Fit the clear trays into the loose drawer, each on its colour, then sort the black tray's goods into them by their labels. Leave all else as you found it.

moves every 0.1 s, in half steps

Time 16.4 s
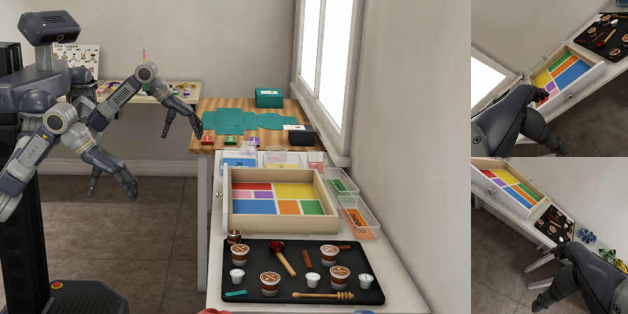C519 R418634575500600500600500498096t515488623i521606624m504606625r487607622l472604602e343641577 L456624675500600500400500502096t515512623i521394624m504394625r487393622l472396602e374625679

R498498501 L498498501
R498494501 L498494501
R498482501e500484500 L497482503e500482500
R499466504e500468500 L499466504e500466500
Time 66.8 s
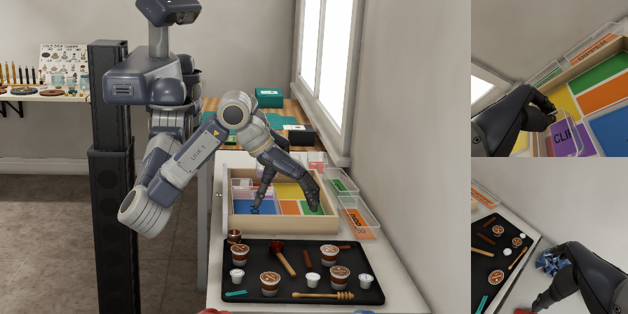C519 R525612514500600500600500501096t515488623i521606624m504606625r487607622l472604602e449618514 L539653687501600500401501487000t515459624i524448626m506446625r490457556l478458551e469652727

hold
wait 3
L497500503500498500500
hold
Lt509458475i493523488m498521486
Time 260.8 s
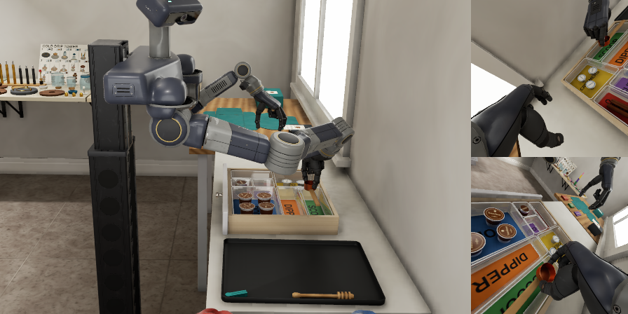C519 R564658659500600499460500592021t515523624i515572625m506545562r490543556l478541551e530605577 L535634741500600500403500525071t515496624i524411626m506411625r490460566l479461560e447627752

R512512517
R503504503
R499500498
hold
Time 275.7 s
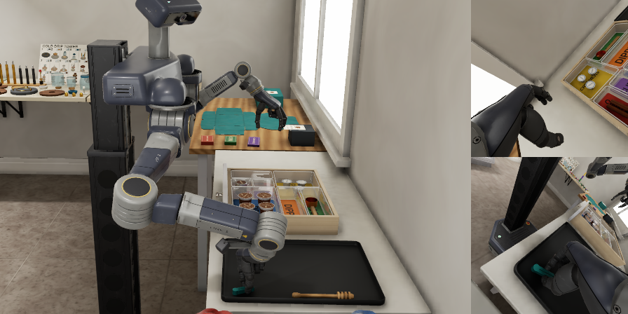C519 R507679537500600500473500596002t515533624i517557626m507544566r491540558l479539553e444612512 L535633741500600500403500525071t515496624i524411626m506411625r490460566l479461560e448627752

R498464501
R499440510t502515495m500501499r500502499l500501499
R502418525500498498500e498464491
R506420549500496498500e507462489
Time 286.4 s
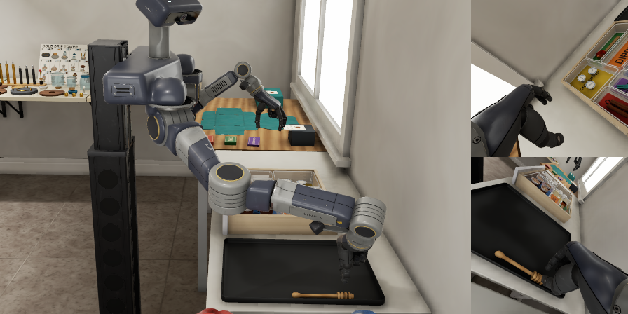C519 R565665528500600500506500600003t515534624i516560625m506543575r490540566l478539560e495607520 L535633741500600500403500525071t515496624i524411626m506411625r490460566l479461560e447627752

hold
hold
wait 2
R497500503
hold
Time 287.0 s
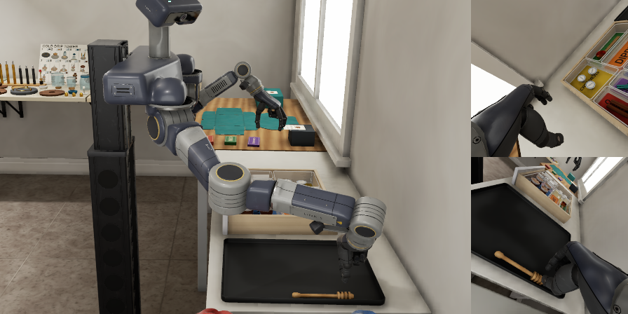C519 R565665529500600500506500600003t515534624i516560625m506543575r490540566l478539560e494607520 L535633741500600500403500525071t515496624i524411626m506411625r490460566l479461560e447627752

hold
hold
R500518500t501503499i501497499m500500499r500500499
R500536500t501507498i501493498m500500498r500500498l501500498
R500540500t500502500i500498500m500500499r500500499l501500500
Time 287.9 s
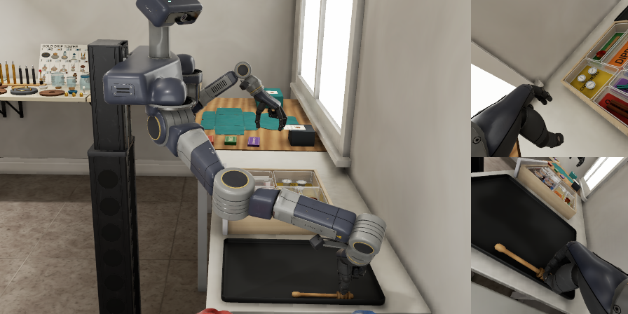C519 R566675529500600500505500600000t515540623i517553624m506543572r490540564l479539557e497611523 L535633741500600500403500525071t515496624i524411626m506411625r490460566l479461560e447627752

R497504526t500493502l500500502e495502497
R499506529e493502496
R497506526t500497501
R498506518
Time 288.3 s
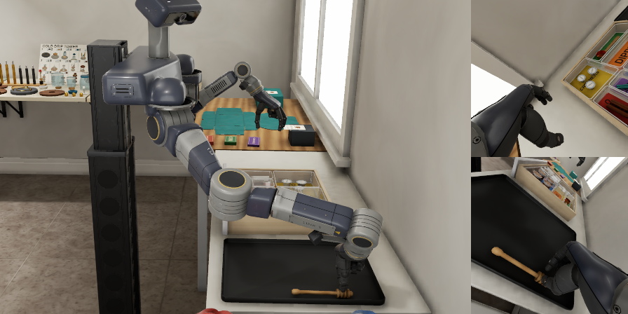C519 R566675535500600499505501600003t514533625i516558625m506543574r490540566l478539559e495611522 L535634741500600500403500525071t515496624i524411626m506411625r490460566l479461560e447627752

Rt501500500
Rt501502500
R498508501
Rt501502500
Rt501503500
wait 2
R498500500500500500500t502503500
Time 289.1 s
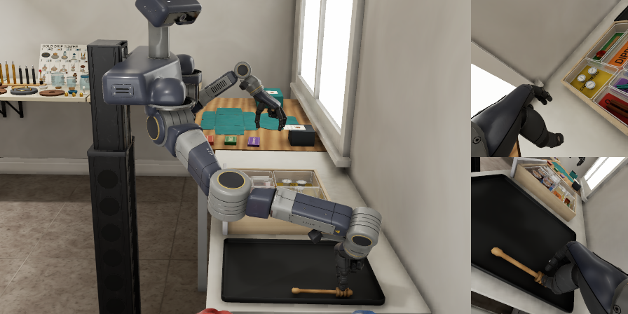C519 R566675535500600499505501600002t515534625i516558625m506543574r490540566l478539559e495612522 L535633741500600500403500525071t515496624i524411626m506411625r490460566l479461560e447627752

Rt502504499
hold
hold
hold
R498498500t500499500
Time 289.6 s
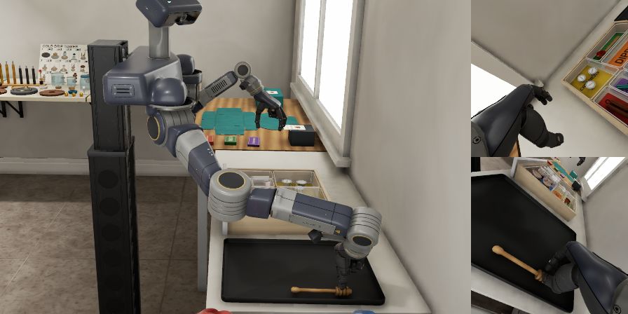C519 R566675535500600499505501600000t516537624i516558625m506543574r490540566l478539559e495612522 L535633741500600500403500525071t515496624i524411626m506411625r490460566l479461560e447627752

hold
hold
Rt500499501
Rt499495501i499504500
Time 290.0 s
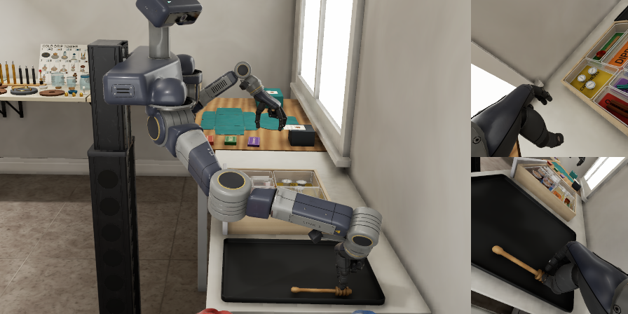C519 R566675535500600499505501600000t516536624i516558625m506543574r490540566l478539559e495612522 L535633741500600500403500525071t515496624i524411626m506411625r490460566l479461560e447627752

Rt499492501i499505500
Rt499492500
hold
Rt500500499
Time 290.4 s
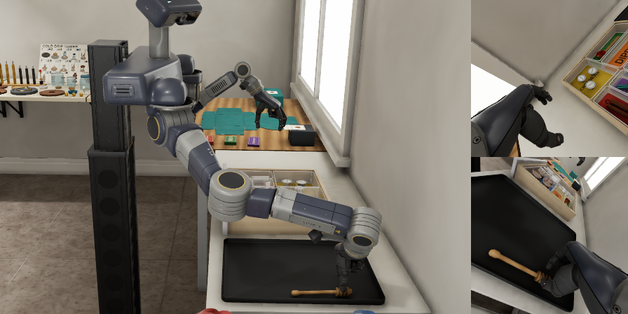C519 R566675535500600499505501600010t515528625i515563625m506543574r490540566l478539559e495612522 L535633741500600500403500525071t515496624i524411626m506411625r490460566l479461560e447627752

Ri500501500
R498498501t501499500i500504500
R497482503502500500500t500494500i500507500
R497466503
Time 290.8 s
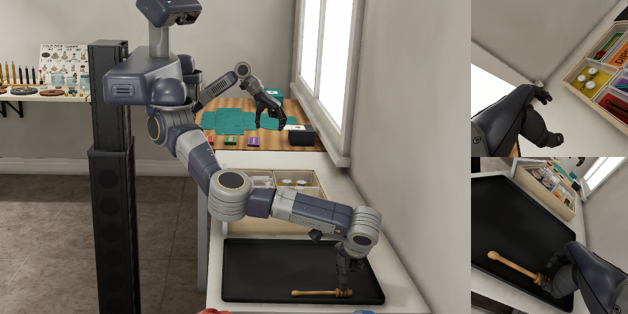C519 R566674535500600499505501600011t515528624i515565625m506543574r490540566l478539559e494611521 L535633741500600500403500525071t515496624i524411626m506411625r490460566l479461560e447627752

R498454501
R498452501t500499500
R498466501
R498486501
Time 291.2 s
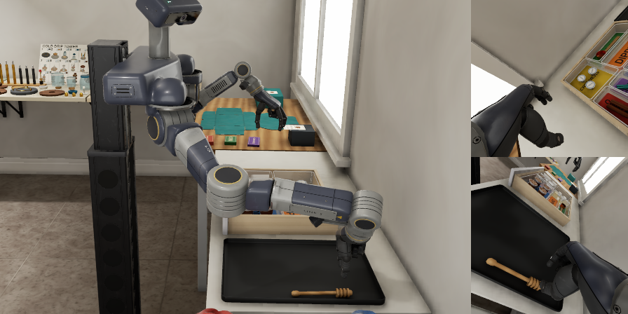C519 R566664536500600500505500600019t515523624i515570625m506543574r490540566l478539559e493608520 L535633741500600500403500525071t515496624i524411626m506411625r490460566l479461560e447627752

R498498500502500500500
R498500500
hold
hold
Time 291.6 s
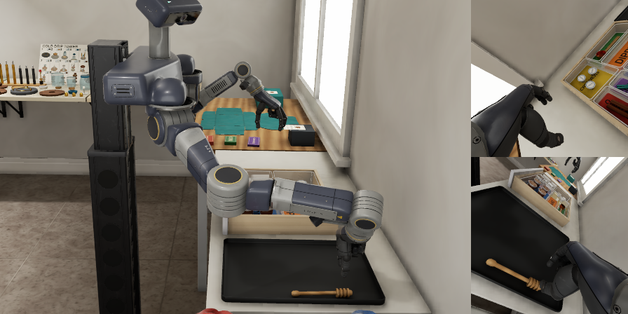C519 R566664536500600501505499600019t515523624i515570625m506543574r490540566l478539559e494608520 L535633741500600500403500525071t515496624i524411626m506411625r490460566l479461560e447627752

R497498497494496500500t501503500i500497500
R498500491490494499500t501507499i501493499m500500498r500500498l500500499
R498502491490492499500t500503500i500497500m499500500r499500500l501500500
R498506491492494500500t500499500i500502500m500500501r500500501
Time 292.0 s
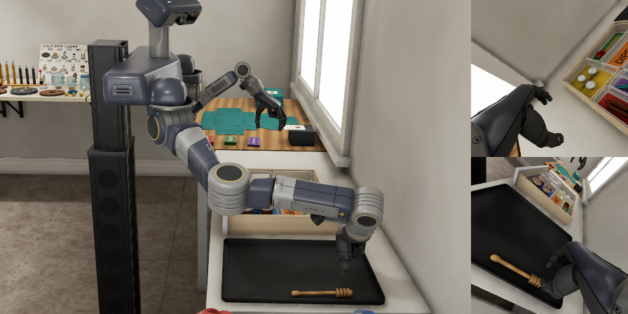C519 R566664535500600496502504600012t515527624i516565625m506543573r490540565l478539559e494607520 L535633741500600500403500525071t515496624i524411626m506411625r490460566l479461560e447627752

R498504493494496499500i499504500r500500501l500500501
R499502498498498500500
hold
hold
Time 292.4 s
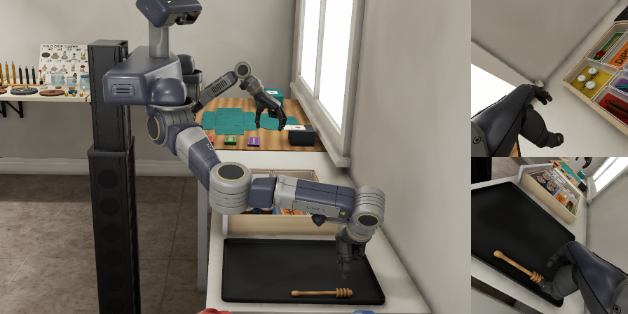C519 R566665533500600493499507600016t515525624i515569625m507543575r490540566l478539560e495607520 L535633741500600500403500525071t515496624i524411626m506411625r490460566l479461560e447627752

hold
R498514500
R498532500e505508505
R498546500
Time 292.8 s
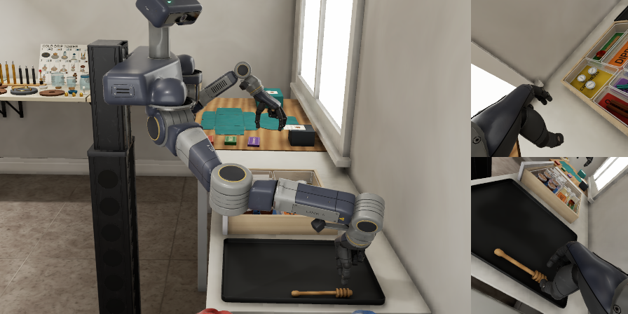C519 R566670533500600493499507600016t515525624i515569625m507543575r490540566l478539560e495608521 L535633741500600500403500525071t515496624i524411626m506411625r490460566l479461560e447627752

R498548500
R498542500
R498530500
R498516500
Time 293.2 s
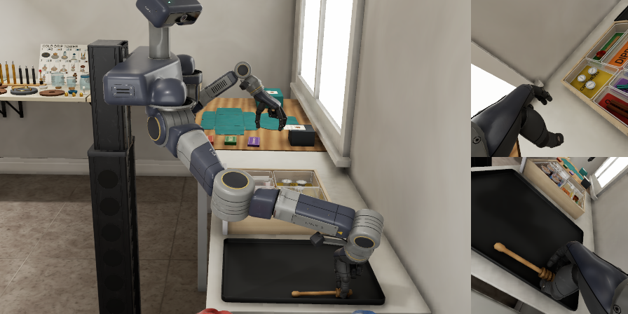C519 R566678533500600493499507600016t515525624i515569625m507543575r490540566l478539560e496612523 L535633741500600500403500525071t515496624i524411626m506411625r490460566l479461560e447627752

hold
hold
R498498501t500504500i500497500
Ri500496500
Rt500504500
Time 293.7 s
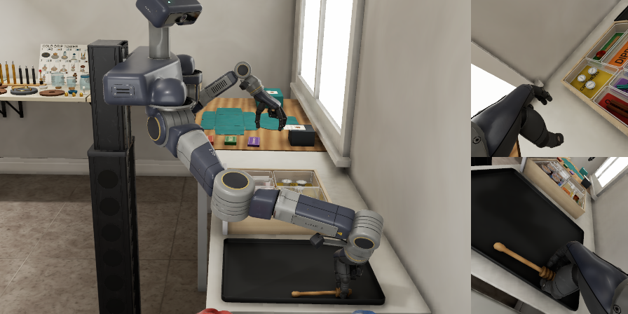C519 R566679533500600493499507600012t515528624i515567625m507543575r490540566l478539560e496612523 L535633741500600500403500525071t515496624i524411626m506411625r490460566l479461560e447627752

Rt500503500i500496500
Rt500503500i500496500
Rt500503500i500496500
Rt500501499i500498499
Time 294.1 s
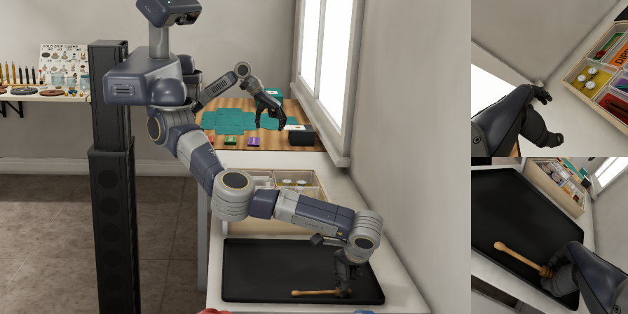C519 R566679533500600493499507600009t515530624i515564626m507543575r490540566l478539560e496612523 L535633741500600500403500525071t515496624i524411626m506411625r490460566l479461560e447627752

Rt500507498i501493498m500500498r500500498l501500498
Rt501512496i502488496m500500497r500500497
Rt501513496i502488496m500500497r500500497l501500497
Rt501513496i502488496m500500497r500500497
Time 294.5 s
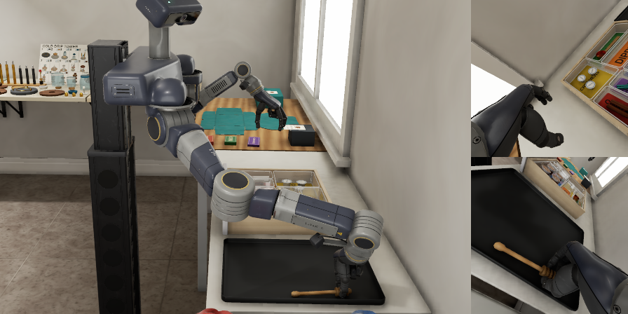C519 R566679533500600493499507600007t515531623i515562625m507544572r490540564l479539558e496612523 L535633741500600500403500525071t515496624i524411626m506411625r490460566l479461560e447627752

Rm500500497r500500497l501500498
Rm500500497r500500497l500500498
Rm500500497r500500497l500500498
hold
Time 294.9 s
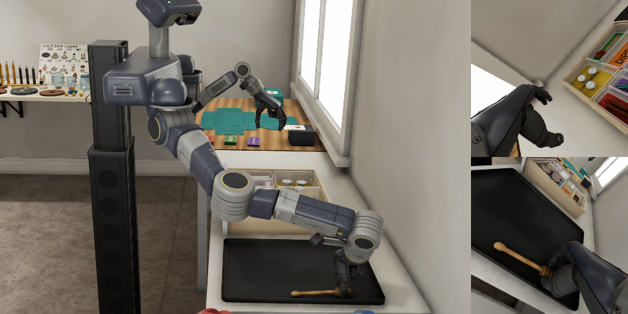C519 R566679533500600493499507600007t515531623i515562625m507544568r490540560l479540555e496612523 L535633741500600500403500525071t515496624i524411626m506411625r490460566l479461560e447627752

R498496500t501512497m500500497r500501497l500501498
R498476500
R498452501m500500497l500501498
R497426505500502500500e490466483
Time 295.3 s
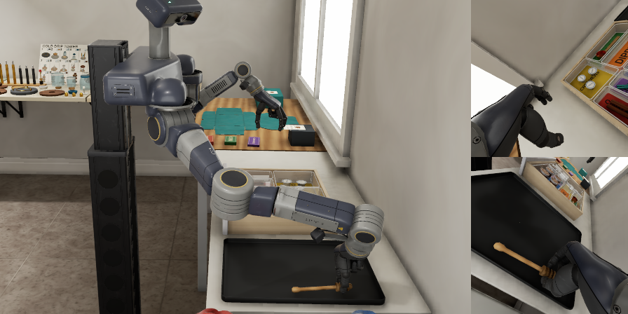C519 R566674533500600493499507600007t515531624i515562625m507544565r490541557l478541552e496610522 L535633741500600500403500525071t515496624i524411626m506411625r490460566l479461560e447627752

R496410516500508498500m500501498r500501499l500501498e483460477
R491414537499516498500e470468474
R488432557499526496500e457486475
R485462568499532496500r499502499e458498479
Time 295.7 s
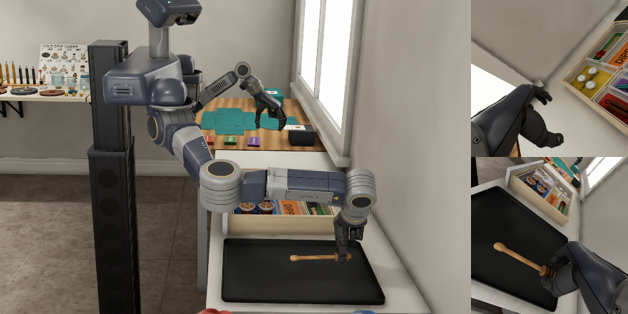C519 R564656541501600492512508599007t515531624i515562625m507545563r490541556l478542551e488604516 L535633741500600500403500525071t515496624i524411626m506411625r490460566l479461560e447627752

R485486575499534496500e461504484
R485498577499536496500
R485498577499536496500
R485498577497534495500
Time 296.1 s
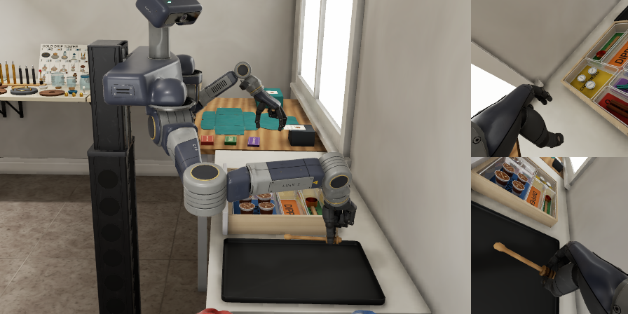C519 R562654557502599490538509592007t515531624i515562625m507545563r490543556l478542551e481605513 L535633741500600500403500525071t515496624i524411626m506411625r490460566l479461560e447627752

R483500576497534495500e493492496
R483498574497536495500e499482496
R485498575497536495500e516480502
R485500577497534495500e529480507
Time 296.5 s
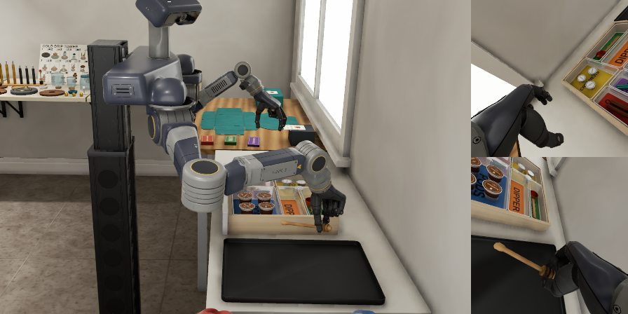C519 R558654574502599486561510579007t515531624i515562625m507545563r490543556l478542551e481602513 L535633741500600500403500525071t515496624i524411626m506411625r490460566l479461560e447627752

R485500577497534497500e542478513
R485498577497536497500
R485498575497536497500
R485500575497536497500
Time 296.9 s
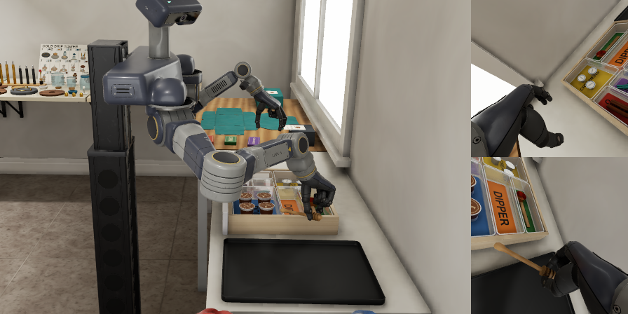C519 R555654591501598482579510560007t515531624i515562625m507545563r490543556l478542551e493598517 L535633741500600500403500525071t515496624i524411626m506411625r490460566l479461560e447627752

R485500575497536497500
R487498575495536497500e586502567
R487498575494536499500e589498582
R485498575496534499500e580502590
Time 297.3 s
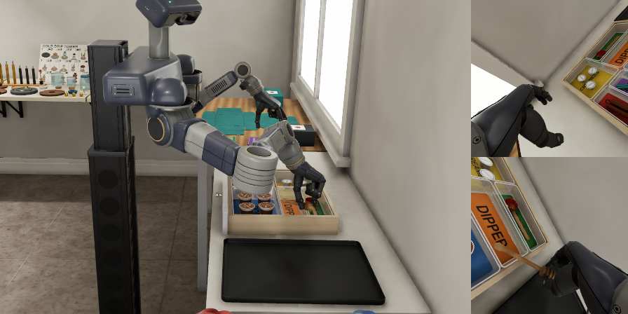C519 R553654607497598478593511536007t515531624i515562625m507545563r490543556l478542551e511599532 L535633741500600500403500525071t515496624i524411626m506411625r490460566l479461560e447627752

R485498575496534499500e572504597
R485500575494536500500e568502608
R485500575494536500500
R488500573496534501500
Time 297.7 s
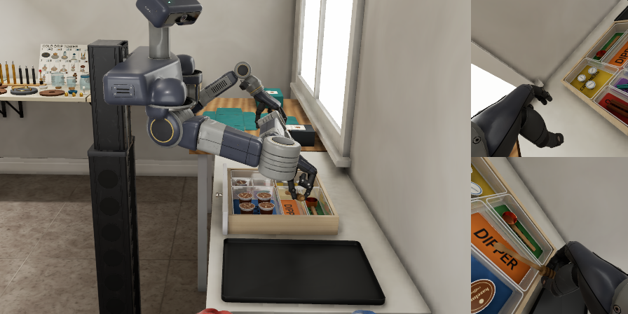C519 R550654624491597476599511510007t515531624i515562625m507545563r490543556l478542551e526600555 L535634741500600500403500525071t515496624i524411626m506411625r490460566l479461560e447627752

R486500571496532501500
R488504555496526501500
R491508535498516500500
R496508516500508500500
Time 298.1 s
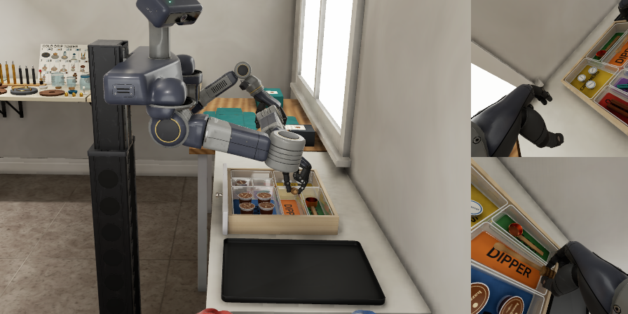C519 R547655637486596475599512490007t515531624i515562625m507545563r490543556l478542551e530603573 L535634741500600500403500525071t515496624i524411626m506411625r490460566l479461560e447627752

R497502503
hold
R498500500500500500500
hold
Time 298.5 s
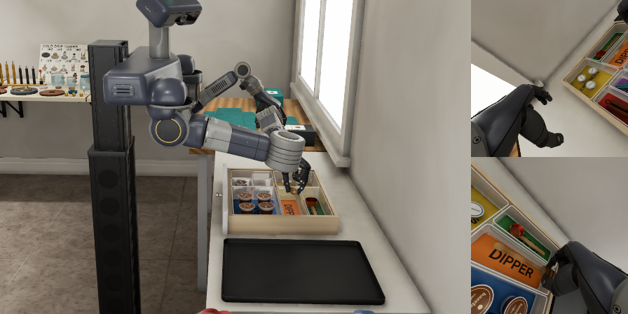C519 R547656638485596476599512489007t515531624i515562625m507545563r490543556l478542551e530603575 L535633741500600500403500525071t515496624i524411626m506411625r490460566l479461560e447627752

R499498498
hold
hold
hold
hold
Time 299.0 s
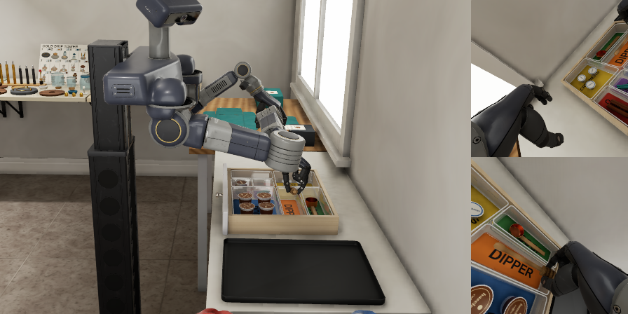C519 R547656638485596475599512489007t515531624i515562625m507545563r490543556l478542551e530603574 L535634741500600500403500525071t515496624i524411626m506411625r490460566l479461560e447627752

R499500498
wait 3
R494518499e500502502
R492538498e498512501
R494550499e496522501
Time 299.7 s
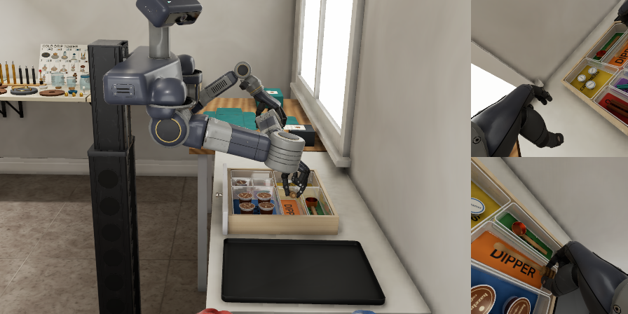C519 R547659638485596475599512489007t515531624i515562625m507545563r490543556l478542551e530604574 L535633741500600500403500525071t515496624i524411626m506411625r490460566l479461560e447627752

R498552500
R498542500
R499530498
R499516498500500498500
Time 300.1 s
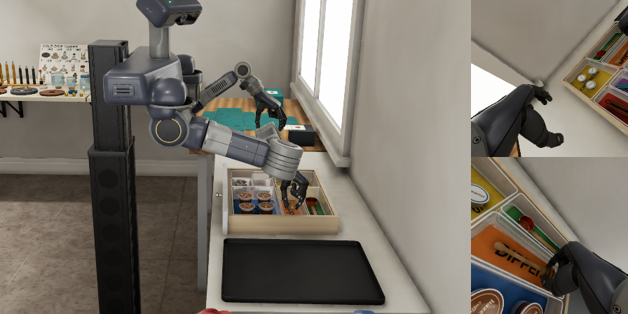C519 R546669638485596475599513489007t515531624i515562625m507545563r490543556l478542551e529609575 L535634741500600500403500525071t515496624i524411626m506411625r490460566l479461560e447627752

R499506498
hold
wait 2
Rt501507498i501494498
Rt501500500i500499500
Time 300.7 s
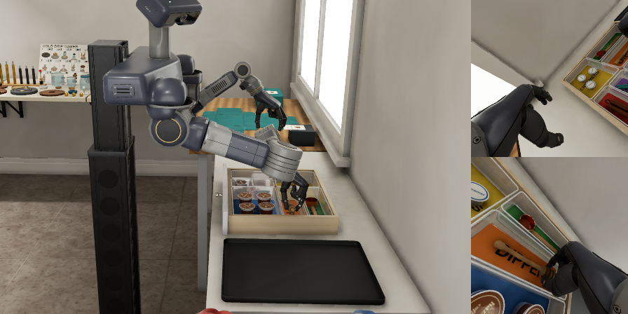C519 R547671638486596475599512489007t515531624i515563625m507545563r490543556l478542551e529610575 L535634741500600500403500525071t515496624i524411626m506411625r490460566l479461560e447627752

Rt500498500i500501500
Rt500497500i500502500
Ri500502500
hold
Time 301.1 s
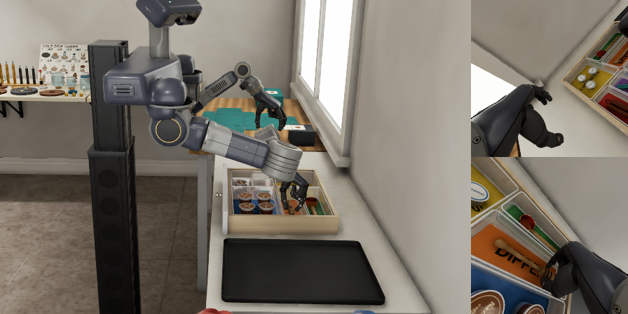C519 R547671638486596475599512489012t515528624i515565625m507545563r490543556l478542551e529610575 L535634741500600500403500525071t515496624i524411626m506411625r490460566l479461560e447627752

Rt500498500i500501500m500499504r500498504l500499503
Ri500502500m500498507r500499504
Rm500499507r500498507l501498506
Rm500498504l501499504
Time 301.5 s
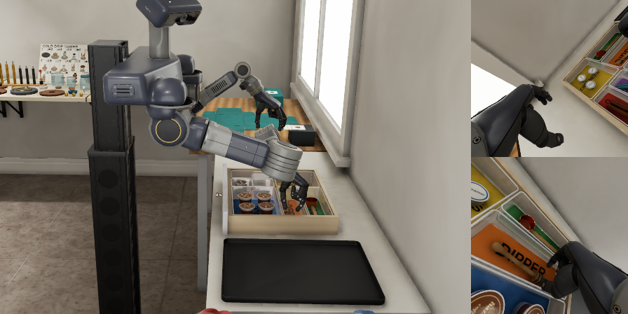C519 R547671638486596475599512489013t515527624i515567625m507543569r490541560l478540554e529610575 L535634741500600500403500525071t515496624i524411626m506411625r490460566l479461560e447627752

Rm499500502r500501503l500500503
Rm499500502r500500502l500500502
Rt500499501
R498486500m500501502
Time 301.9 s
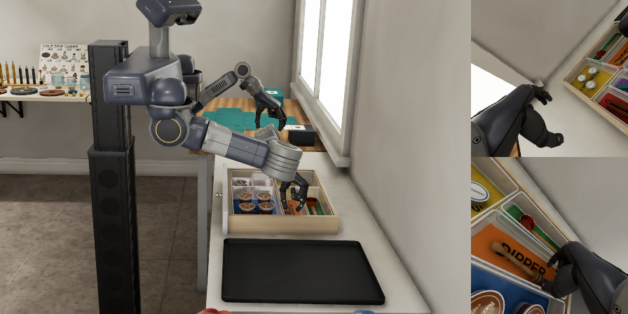C519 R547670638486596475599512489013t515527624i515567625m506542572r490541565l478539558e529610575 L535634741500600500403500525071t515496624i524411626m506411625r490460566l479461560e447627752

R498464500t499498501r500500501l501500501
R499438498t500490500i500509500r500500501e508468502
R499414498t500483499i500517500m500501501e511450499
R497400495t500481499i499519500e513420499
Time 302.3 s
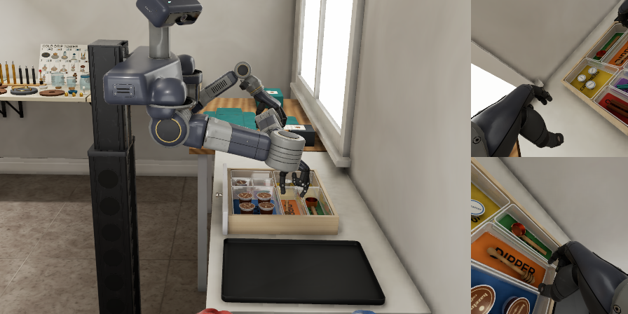C519 R547655638486596476599512489033t515513624i515580625m506544574r490541566l479539559e530603574 L535634741500600500403500525071t515496624i524411626m506411625r490460566l479461560e447627752

R496396491m500500501e510406494
R496402474502498500500t500494500i500506500e502430476
R492414450504496499500e491458446
R490436425505494497500e482474417
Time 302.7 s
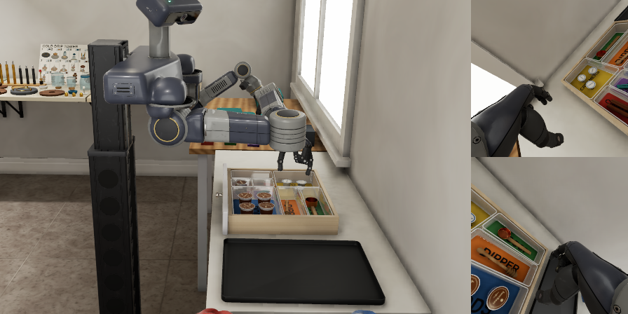C519 R546635630487597477599511491047t515504624i515589625m506543574r490541566l479539559e530587568 L535634741500600500403500525071t515496624i524411626m506411625r490460566l479461560e447627752

R489464404505492497500e469488395
R488484394507490498500e452498381
R488494394507490498500
R488500394507490496500
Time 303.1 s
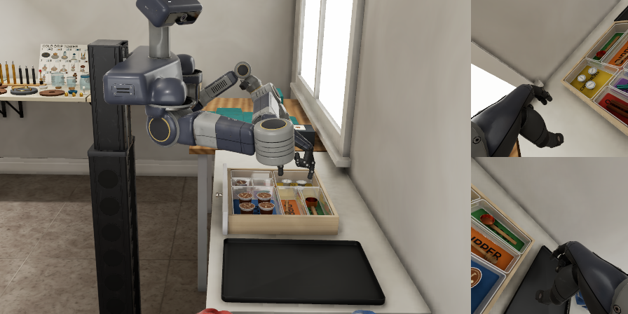C519 R544632608491598481600509499047t515504624i515589625m506543574r490541566l479539559e520586542 L535633741500600500403500525071t515496624i524411626m506411625r490460566l479461560e447627752

R488500394507490496500e400520382
R486498393507490498500
R486500391507490498500
R488500392509490498500
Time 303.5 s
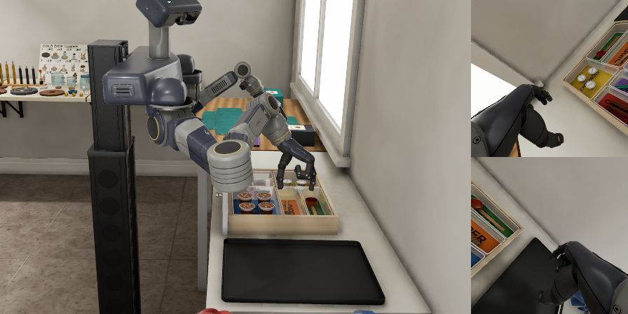C519 R541632584495599487600506508047t515504624i515589625m506543574r490541566l479539559e495593518 L535633741500600500403500525071t515496624i524411626m506411625r490460566l479461560e447627752

R488500392507490498500e352538440
R488498392507490498500e355534461
R488498394507490498500e365538480
R488500394507490498500e379540496
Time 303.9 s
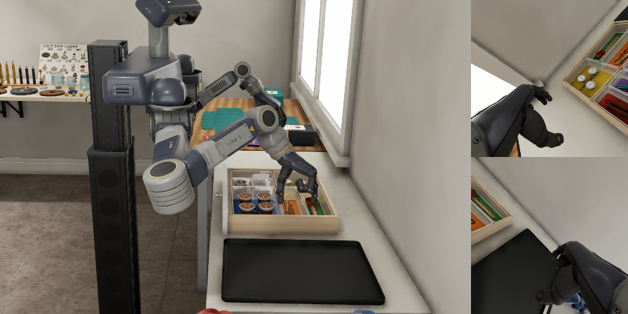C519 R539632561498600493599503516047t515504624i515589625m506543574r490541566l479539559e463602509 L535633741500600500403500525071t515496624i524411626m506411625r490460566l479461560e447627752

R488500392507490498500e397536507
R488500392509490498500e418528512
R488500394506488500500
R488502410504490499500
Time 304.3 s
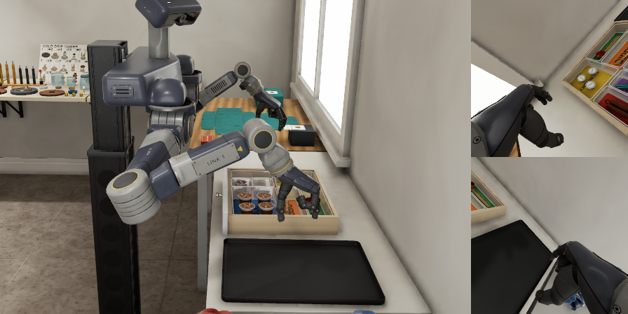C519 R537632538499600499597501524047t515504624i515589625m506543574r490541566l479539559e444609511 L535633741500600500403500525071t515496624i524411626m506411625r490460566l479461560e448627752

R492508434504492499500
R493510461
R496504484
hold
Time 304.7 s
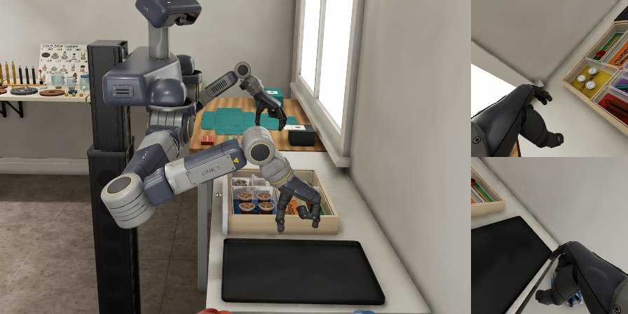C519 R536633531500600500596500526047t515504624i515589625m506543574r490541566l479539559e441612512 L535633741500600500403500525071t515496624i524411626m506411625r490460566l479461560e448627752

R498498500500500500500
hold
hold
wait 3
R499500504
